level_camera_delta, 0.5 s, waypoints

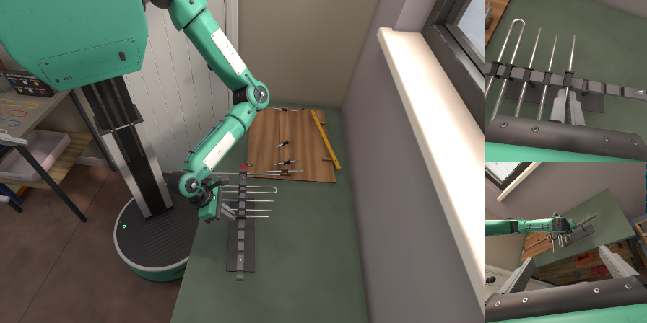R -475 437 354, 87 47 14, -8 41 -91, 110. L -33 769 437, 60 80 -2, -2 -1 -100, 6. Base. Camera 908, 0 76 65, 100 -1 0

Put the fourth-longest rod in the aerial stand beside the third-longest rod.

R500500500500500500500 L502501502500500500494 B500500500
